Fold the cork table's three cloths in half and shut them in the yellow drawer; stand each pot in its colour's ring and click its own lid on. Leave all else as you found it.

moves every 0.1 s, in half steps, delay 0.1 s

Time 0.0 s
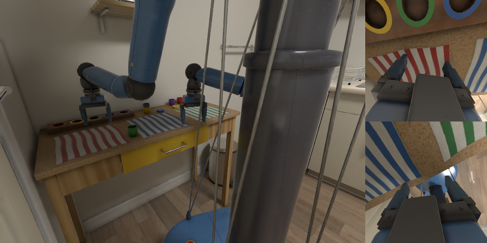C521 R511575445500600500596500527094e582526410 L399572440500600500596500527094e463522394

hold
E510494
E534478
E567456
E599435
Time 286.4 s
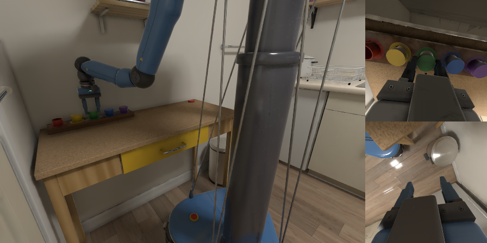C521 R602567526497599510471490595070e597527443 L382566464494600506582502557047e458518429

L504518501
hold
L504520501
hold
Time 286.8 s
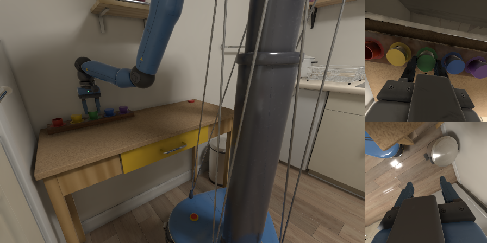C521 R602567526497599510471490595070e597527443 L382566463493600506582502557047e458518429

L503520503
L500512500
L500514500
hold
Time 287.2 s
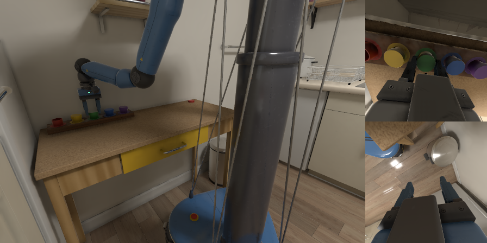C521 R602567526497599510471490595070e597527443 L382567464495600507582501557047e458518429

L500516500
hold
L501518498
hold
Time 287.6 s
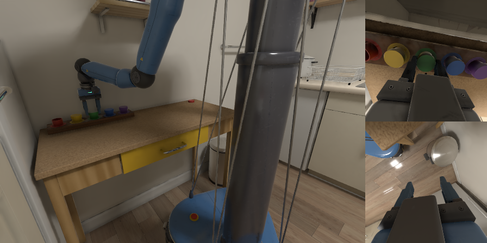C521 R602567526497599510471490595070e597527443 L382567464494600507582501557047e458518429

L501520498
hold
hold
hold
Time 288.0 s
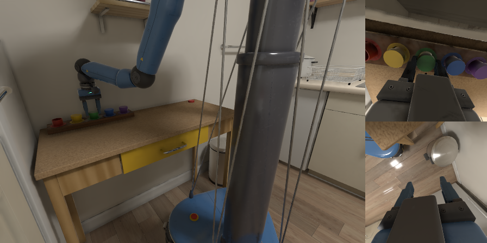C521 R602567526497599510471490595070e597527443 L382568464494600507582501557047e458518429

L500514500
L500510500
L500506500
L500502500
hold
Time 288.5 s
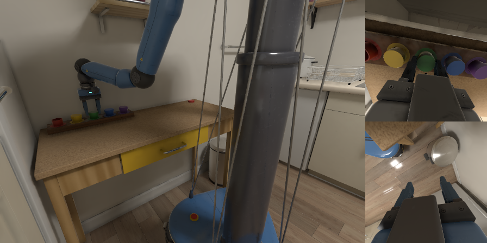C521 R602567526497599510471490595070e597527443 L382567464495600507582500557047e458518429

hold
hold
L500502500500500500513
hold
hold
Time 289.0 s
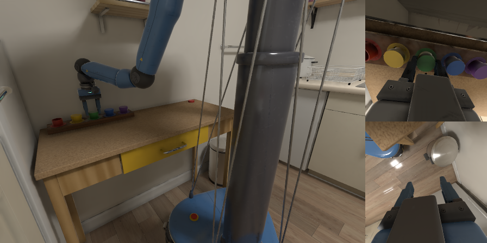C521 R602567526497599510471490595070e597527443 L382567464495600507582500557047e458518429

hold
hold
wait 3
L504484501
L513468506
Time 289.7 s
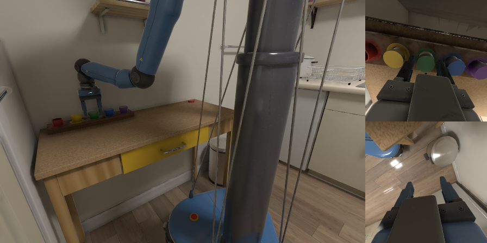C521 R602567526497599510471490595070e597527443 L382568464495600507582500557060e458518429

L532466518
L553470533
L563482547
L566494556501500498503
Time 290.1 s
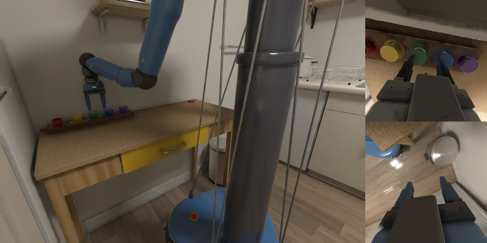C521 R601567526497599510471490595070e597527443 L389561468495600507582501557060e462519429

L566502558503500499500
L565502560
L565502560502500501500
L565502560502500501503
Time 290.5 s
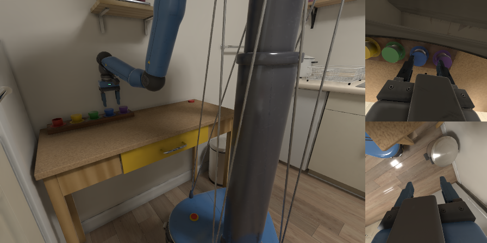C521 R601567526497599510471490595070e597527443 L404560481495600507582500557061e470522431

L567502561502500501500
L567502561502500501500
L565502560504500501500
L568502557
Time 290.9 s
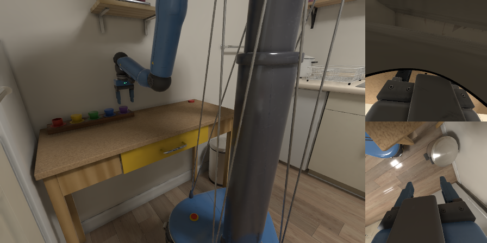C521 R602567526497599510471490595070e597527443 L419561494494599508582501557064e475522433

L571502554
L572504552
L572504552
L572504550499500497500
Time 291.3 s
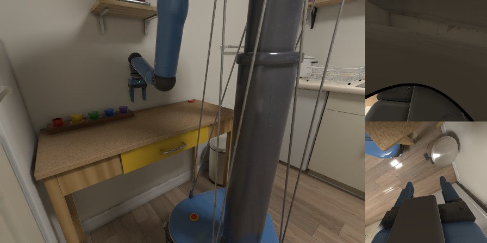C521 R601567526497599510471490595070e597527443 L434561507493599509582500557064e480523436

L572504550
L572502550
L574502550
L574504550
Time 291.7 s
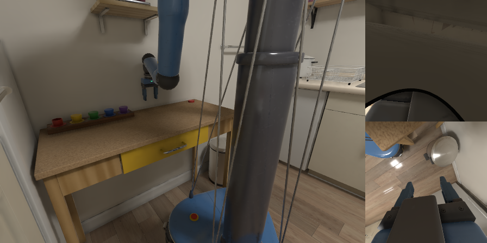C521 R601567526497599510471490595070e597527443 L450562518494599508582500557064e483522441

L574504550
L572504550499500497500
L572502552
L574502550
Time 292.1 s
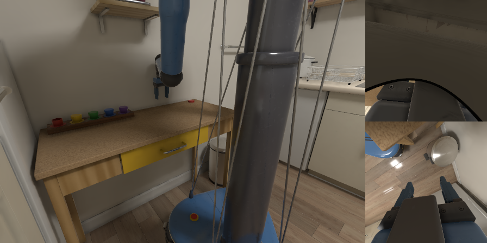C521 R602567526497599510471490595070e597527443 L467563529494600508582500557064e487520448

L575504549
L572502550
L572502550
L572502550498500499500
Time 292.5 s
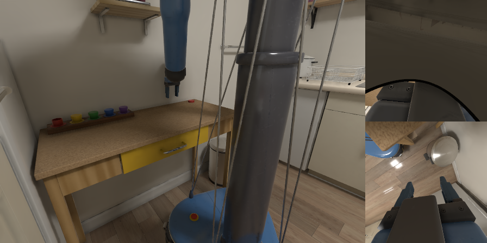C521 R601567526497599510471490595070e597527443 L483564541495600507582500557064e491515457

L572504550
L574504550
L572506550501500498500
L569508547
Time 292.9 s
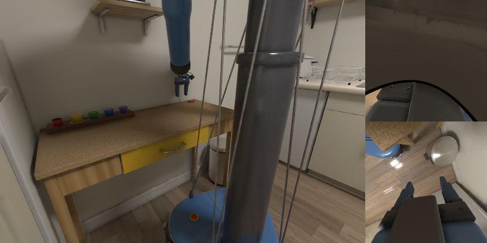C521 R601567526497599510471490595070e597527443 L500565552495600506582501557064e498508468

L559522539
L545534531
L531534522
L519528514
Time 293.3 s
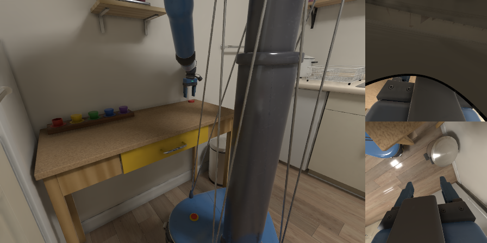C521 R602567526497599510471490595070e597527443 L513570561495600506582501557064e504498479

L508516507
L504504501
hold
hold
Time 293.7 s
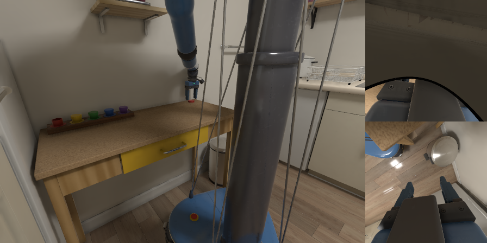C521 R601567526497599510471490595070e597527443 L515574563495600506582500557064e506493483

L498506499500502500497
L498512499
L501514498
L501516498
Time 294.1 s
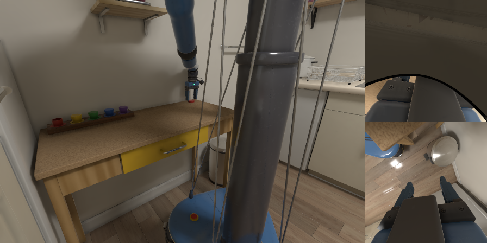C521 R602567526497599510471490595070e597527443 L515576563495600506582500557064e506492484

L501514498
L500510500
hold
hold
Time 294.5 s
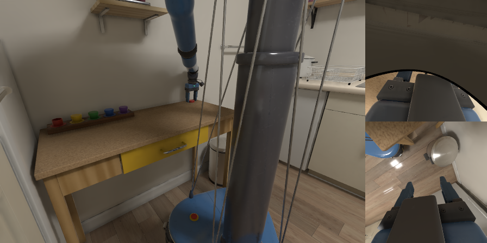C521 R602567526497599510471490595070e597527443 L515579562495600506582500557061e506490486

hold
L500500500501500498494
hold
hold
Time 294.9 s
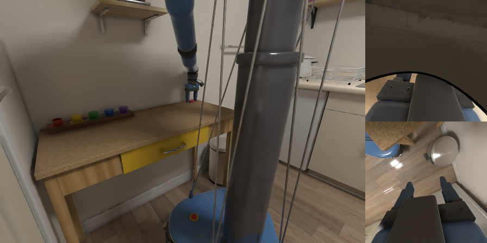C521 R602567526497599510471490595070e597527443 L515579562496600507582499557061e506490486

hold
L501498498500500500494
hold
L500500500500500500494
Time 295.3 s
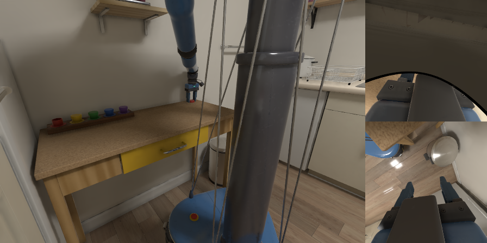C521 R602567526497599510471490595070e597527443 L515579562496600507582499557049e506490485

hold
L500500500500500500494
hold
hold
hold
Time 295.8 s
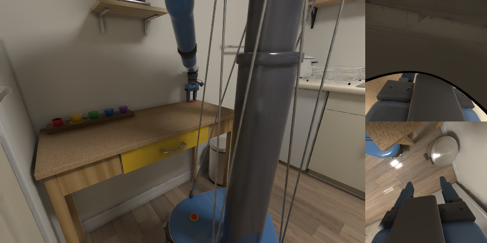C521 R602567526497599510471490595070e597527443 L515579562496600507582499557047e506490485

L498482499
L493464496
L480454483
L465450470
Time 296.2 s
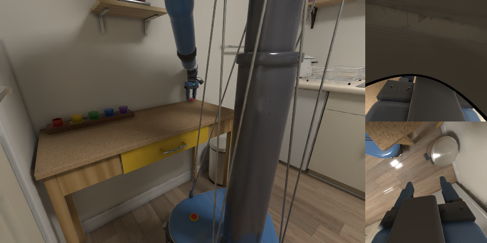C521 R602567527497599510471490595070e597527443 L514574562496600507582499557047e505494482

L450458459
L440472450
L433484446
L431492445
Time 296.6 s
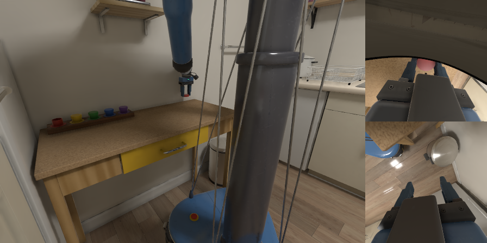C521 R601567526497599510471490595070e597527443 L503565552497600507583499556047e499507470

L429496444497500501500
L430496443
L431496445
L431496445
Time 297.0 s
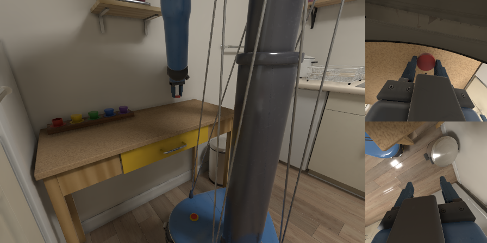C521 R601567526497599510471490595070e597527443 L488564540496600507583499556047e493515458

L429496444
L432496443
L431494445
L431494445
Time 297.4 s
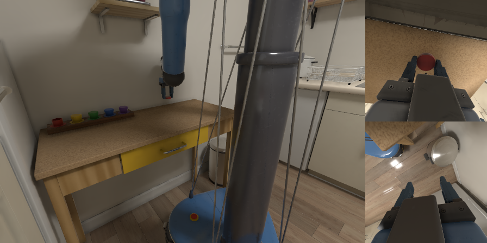C521 R601567526497599510471490595070e597527443 L472563528496600507583499556047e489520448

L431496445
L432496443
L432494443
L431494445
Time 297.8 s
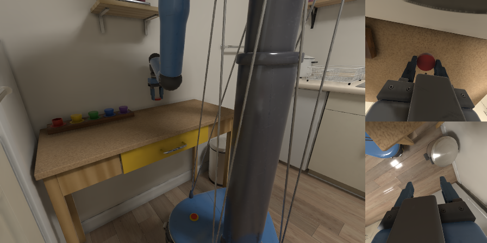C521 R601567526497599510471490595070e597527443 L457562515496600506583499556047e485523439

L431496445
L431496445
L431496445
L431494445
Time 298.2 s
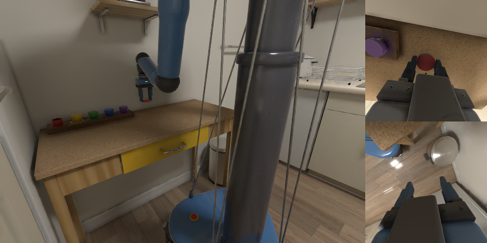C521 R601567526497599510471490595070e597527443 L442561503496600506583499556047e483524433

L431496447
L430496449
L428496450
L427498452
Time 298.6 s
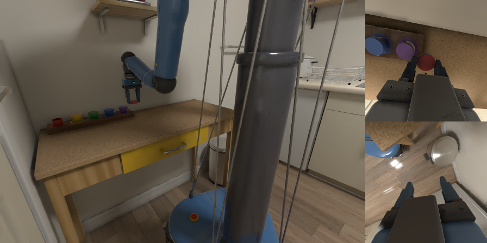C521 R602567526497599510471490595070e597527443 L426560491496600507583499556047e480524430

L427498452
L427498452
L425498451
L425498451
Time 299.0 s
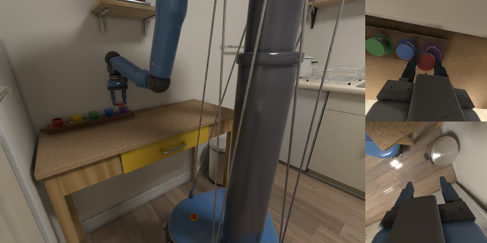C521 R601567526497599510471490595070e597527443 L410560480496600506583499556047e474523430

L427498452
L427498452
L427498452
L427498452
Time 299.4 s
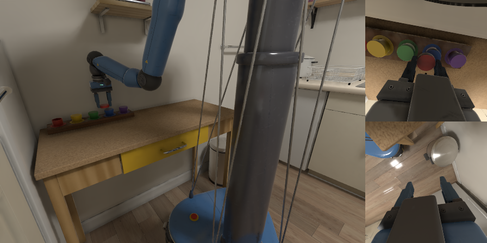C521 R601567526497599510471490595070e597527443 L393560469496600506583499556047e465520429

L427498452
L427498452
L428498450
L425496451
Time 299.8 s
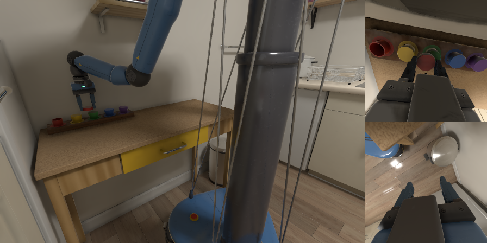C521 R601567526497599510471490595070e597527443 L377560459496600506583499556047e454516428

L427496452
L427498452
L433500454
L439500460
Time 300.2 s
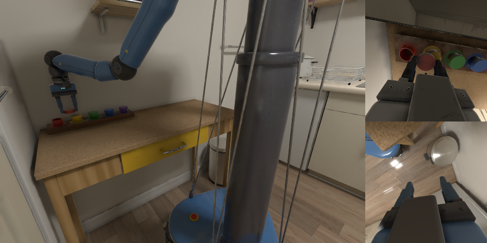C521 R601567526497599510471490595070e597527443 L360559448496600506583499556047e442509426

L451500468
L465502477
L481502488
hold
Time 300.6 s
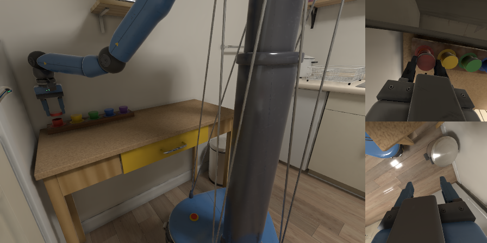C521 R601567526497599510471490595070e597527443 L351560442496600506583500556047e432502424

hold
hold
L503502499
L503508497
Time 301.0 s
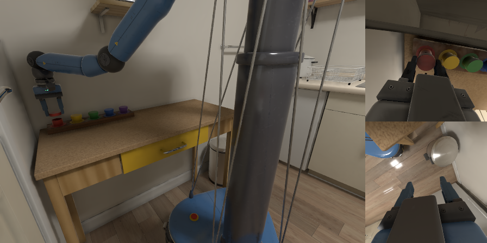C521 R601567526497599510471490595070e597527443 L351560441496600506583500556047e432501424

L501510496
L501510498
L500510500
L502510501
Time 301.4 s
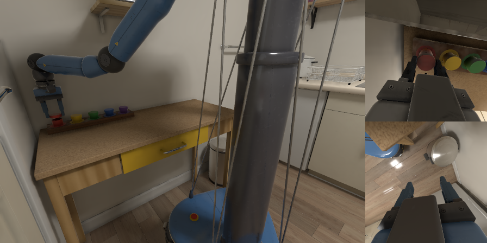C521 R601567526497599510471490595070e597527443 L351562441496600506582500557047e432502424

L502510501
L500510500
L500506500
L500504500
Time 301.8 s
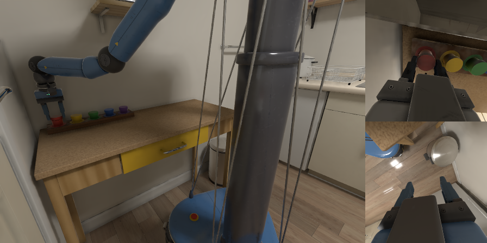C521 R601567526497599510471490595070e597527443 L351565441496600506583500557047e432502424

L500504500
L500504500
L500504500
L500504500
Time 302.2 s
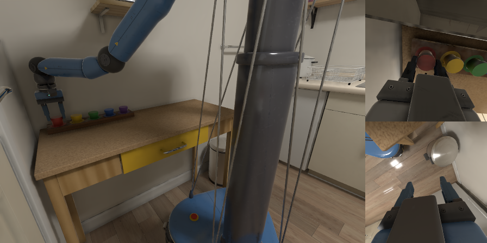C521 R601567526497599510471490595070e597527443 L351566441496600506582500557047e432501424

L500504500
L500504500
hold
L501502498
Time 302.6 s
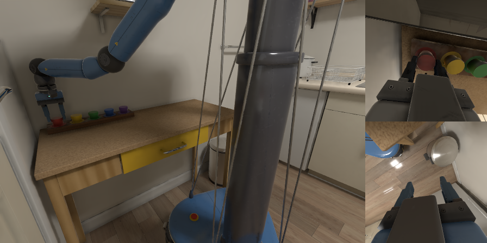C521 R601567526497599510471490595070e597527443 L351567441496600506582500557047e432501424

hold
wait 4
L500502500
hold
L500504500
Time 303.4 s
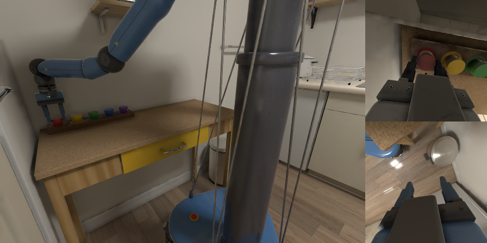C521 R602567526497599510471490595070e597527443 L351567441496600506582500557047e432501424

L500506500
hold
L500508500
hold
L502510501
hold
L500512500
hold
L502514501
